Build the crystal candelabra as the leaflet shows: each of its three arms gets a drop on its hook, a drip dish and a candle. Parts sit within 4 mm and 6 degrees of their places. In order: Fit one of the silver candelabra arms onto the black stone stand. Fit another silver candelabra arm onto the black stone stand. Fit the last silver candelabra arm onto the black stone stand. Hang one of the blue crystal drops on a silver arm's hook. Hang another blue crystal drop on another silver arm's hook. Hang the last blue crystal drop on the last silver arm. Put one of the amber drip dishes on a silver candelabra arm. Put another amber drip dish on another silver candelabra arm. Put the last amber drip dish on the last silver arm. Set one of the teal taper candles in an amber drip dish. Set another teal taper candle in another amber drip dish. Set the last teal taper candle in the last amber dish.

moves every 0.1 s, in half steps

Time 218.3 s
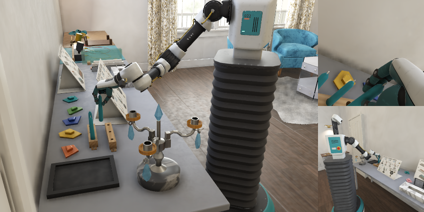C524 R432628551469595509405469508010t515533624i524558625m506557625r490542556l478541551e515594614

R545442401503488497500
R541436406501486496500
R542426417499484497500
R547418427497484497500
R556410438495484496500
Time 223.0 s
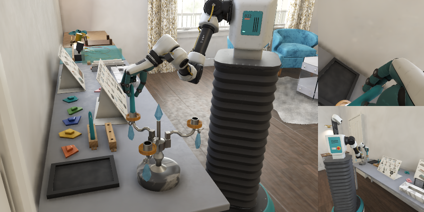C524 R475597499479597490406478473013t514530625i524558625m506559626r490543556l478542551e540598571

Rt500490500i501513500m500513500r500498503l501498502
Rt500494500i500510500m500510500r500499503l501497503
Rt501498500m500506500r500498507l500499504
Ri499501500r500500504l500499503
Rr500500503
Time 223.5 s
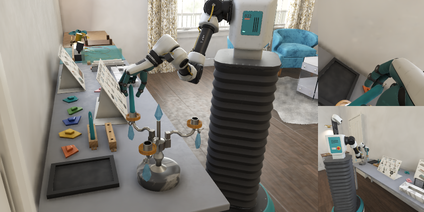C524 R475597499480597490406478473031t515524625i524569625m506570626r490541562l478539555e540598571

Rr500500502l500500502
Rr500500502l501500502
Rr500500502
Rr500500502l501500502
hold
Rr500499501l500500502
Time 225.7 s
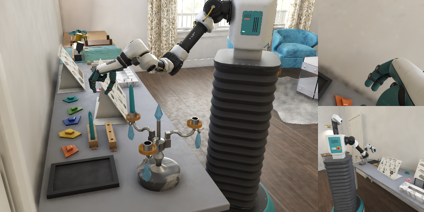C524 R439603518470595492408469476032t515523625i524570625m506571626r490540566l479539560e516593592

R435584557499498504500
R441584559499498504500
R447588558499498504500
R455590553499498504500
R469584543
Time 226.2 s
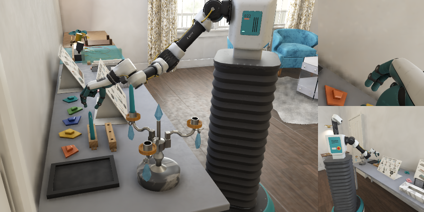C524 R426623530468594491409466474032t515523625i524570625m506571626r490540566l479539560e513592606

R483570526
R496542511
R501514503
R502498501
hold
hold
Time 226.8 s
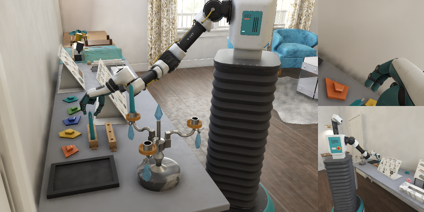C524 R423634534467594491410466474032t515523625i524570625m506571626r490540566l479539560e514594607

hold
hold
R503494499
hold
hold
R502496501
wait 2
R502514501
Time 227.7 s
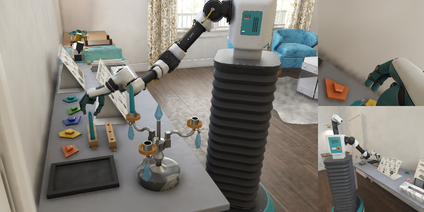C524 R423633534467594491410466474032t515523625i524570625m506571626r490540566l479539560e514594606

R503530499
R503548499
R503552499
R502550501
R504540501499498502500t500506500i500495500m500494500
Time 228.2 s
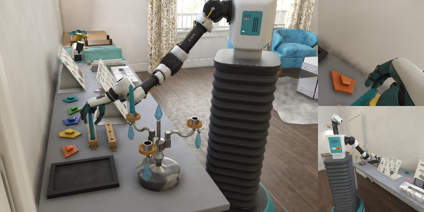C524 R423646533467594491410466474032t515523625i524570625m506571626r490540566l479539560e517596601

R504524501
R504514501t500506500i500495500m500494500
R502502501500500500500t500505500i500495500m500494500
Rt500505500i500495500m500494500
R502496501t500505500i500495500m500494500
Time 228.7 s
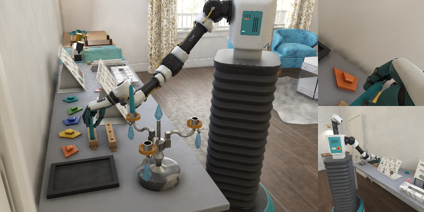C524 R423649534467594490410465473016t515532625i524562626m506562626r490540566l479539560e518596600

Rt500506500i500494500m500494500
Rt500503499i500499500m500498499
Rt500508498i499497499m500497498r500500499l500500499
Rt501513495i499495497m500495496r500500497l501500497
Rt501516494i499493497m500493496
Rr500500497l501501497
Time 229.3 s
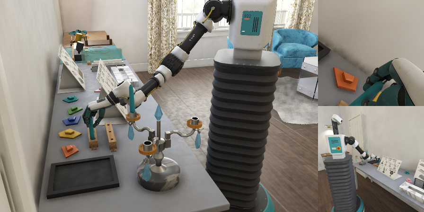C524 R423649534467594490410466473011t515534624i524560625m506559625r490540563l479539557e518596600

R502482501t501515495i498492498m500492497r500500497l501500497
R502460501
R502442501r500500497l500500498
R504438501
R504452501m499492497r500501497l500500498
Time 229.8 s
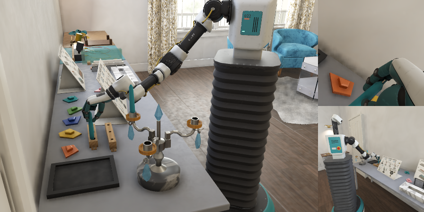C524 R423641534467594490410465473010t515534624i524560626m507559625r490540560l479540554e516595604

hold
Rr500501498l500501498
R502496501
hold
R505492497m500493497r499501499l500501499
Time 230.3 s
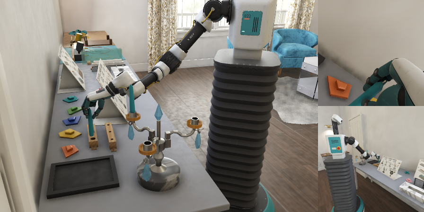C524 R423638534467594490410466473010t515534624i523560626m506558625r490541557l478540552e515595605

R523480480501492503500
R544464455502482507500
R561448436503474509500r500501499l500501500
R569438426503470509500
R566428421503470509500
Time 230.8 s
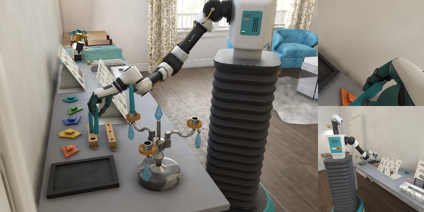C524 R435628521463592486418461457010t516534624i523560626m506558625r490543556l478542551e518597605

R556422417501470511500
R546418416499472510500
R538416416499474508500
R530414415499476508500
R523416411498478506500
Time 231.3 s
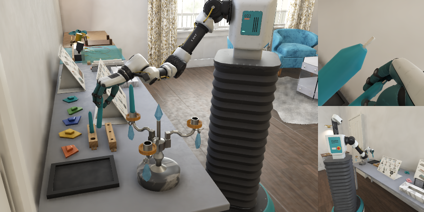C524 R444610502460589479432456442010t516534624i523560626m506558625r490543556l478542551e521596593

R520420406497478503500
R522430402497480501500
R527442397499480497500
R537456394500480494500
R549468394501480490500
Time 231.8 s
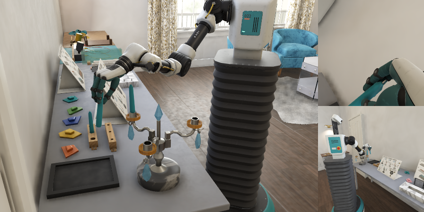C524 R451595474467590471443456430010t516534624i523560626m506558625r490543556l478542551e524587569

R561478398502482486500
R575480407502482486500
R584478412504482487500
R593474421506482489500
R595470428507482492500
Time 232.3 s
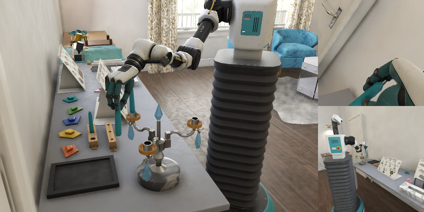C524 R468591453480593470450464421010t516534624i523560626m506558625r490543556l478542551e533575550

R601468436506480494500
R601470443506480496500
R588488455505484497500
R567506469504488499500
R537512485
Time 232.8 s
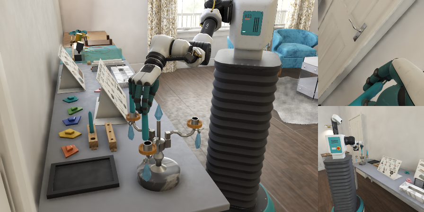C524 R491588439488596473461471413010t516534624i523560626m506558625r490543556l478542551e543568542

hold
R504498501
hold
hold
hold
Rt500515495i499492497m500494497
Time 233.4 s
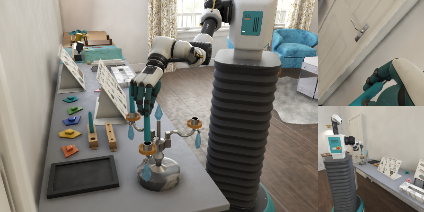C524 R491589439488596473461471413010t516534624i523560626m506558625r490543556l478542551e544568541

R505496504
hold
hold
hold
R503498505501498498500
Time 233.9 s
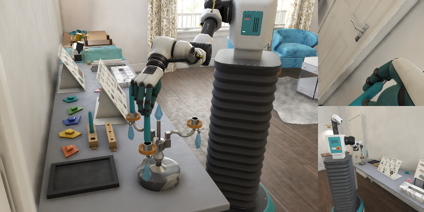C524 R492589439488596473461471413010t515534624i524559625m506559625r490543556l478542551e544568542

R503502505501498496500
R500504506
R501506503501500498500
R503506503
R504506501
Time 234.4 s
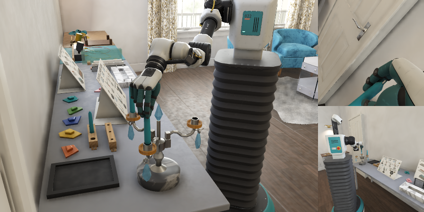C524 R491591440490596474462472412010t515534624i524559625m506559625r490543556l478542551e543568542

R503504503
R504504501
hold
hold
R503496503
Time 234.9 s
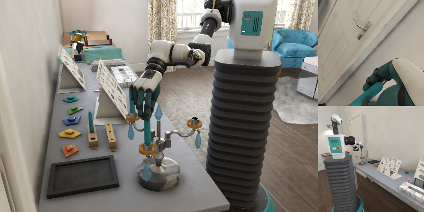C524 R491592440490596474461472412010t515534624i524559625m506559625r490543556l478542551e543569542

hold
hold
R503506503
R503516503
R503522503
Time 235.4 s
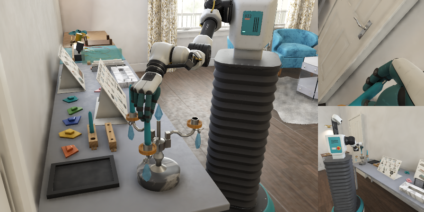C524 R492595440490596474462472412010t515534624i524559625m506559625r490543556l478542551e543570543

R504518501t502515496
R504510501
R504506501t501511497i499495498m500495498
Rt500504499i500498500m500498500
Rt500499499i500501500m500501500
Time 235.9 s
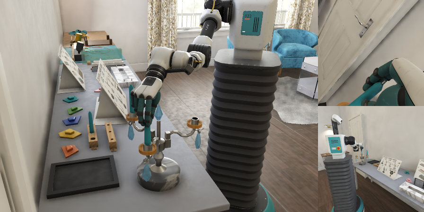C524 R492598440490596474462472412011t515533625i524560625m507559625r490543556l478542551e543571543

Rt500497500i500503500m500503500
Rt500496500i500505500m500505500
Rt500491500i500510500m500511500r500500503l501498503
Rt500493500i500507500m500508500r500499504l500499503
Rr500498507l500499504
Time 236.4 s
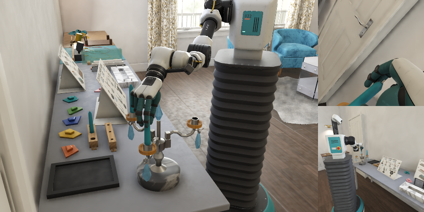C524 R492598440490596474462472412030t515524625i524569625m507569625r490542559l478541554e543571543

Rt500499500r500499504l500499502
Rr500501504l501498504
Rr500500502
Rr500500502l501499503
hold
Rr500499501l500500502
Rr500499501
hold
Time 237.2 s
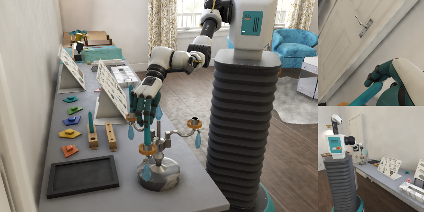C524 R492598440490596474462472412031t515524625i524569625m507570625r490540565l478539560e543571543

R503480503t500499500i499501500m500501500r500500501
R503452503
R503424503
R504412501
R482428509500504500500
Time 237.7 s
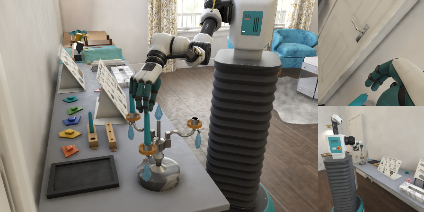C524 R492584440490596474461472412032t515523625i523570625m507570626r490540566l478539560e543568542

R446456522497510501500
R415494540497516503500
R402520550497518503500
R404536557497518503500
R406542562494520504500
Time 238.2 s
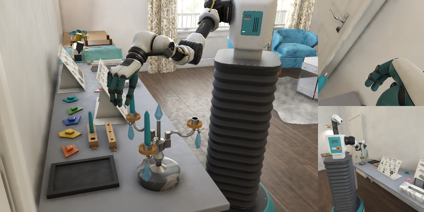C524 R470587450485595473451469419032t515523625i523570625m507570626r490540566l478539560e534568546

R414544571494520504500
R420542577496520505500
R428542586496520505500
R436540593496518507500
R448540601496518507500
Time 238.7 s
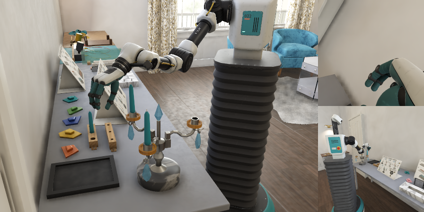C524 R451598470476593472440463429032t515523625i523570625m507570626r490540566l478539560e525580560

R461536607496518507500
R473536613496518507500
R483536616498516508500
R486536613498514506500
R484538613497514503500
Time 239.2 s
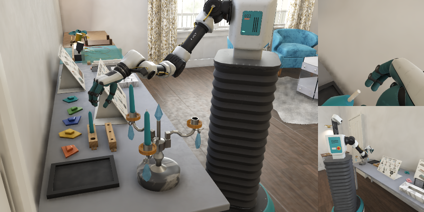C524 R444607497467591473433458439032t515523625i523570625m507570626r490540566l478539560e519593587

R475542610497516501500
R465544606498518499500
R454544603501518498500
R448542601501520498500
R444538600501522496500
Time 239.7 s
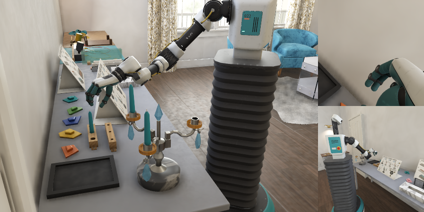C524 R433619523464591478424458451032t515523625i523570625m507570626r490540566l478539560e512592613

R444534600502524494500
R446534600503528490500
R449536599503532490500
R457542587505532491500
R471550564504524495500
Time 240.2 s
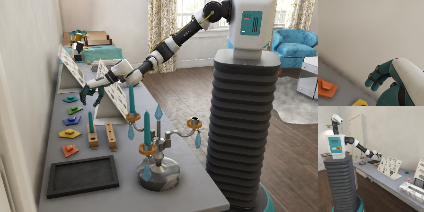C524 R420629547467594488411465470032t515523625i523570625m507570626r490540566l478539560e507585624

R486544535503514497500
R497524516
hold
hold
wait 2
R503496499
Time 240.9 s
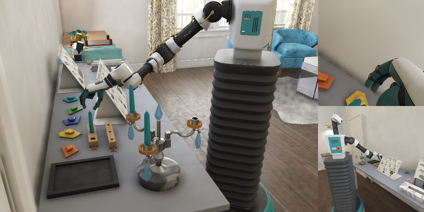C524 R419634550467594490410466473032t515523625i523570625m507570626r490540566l478539560e509587623

R501496496
hold
R501496498
hold
hold
R503512499
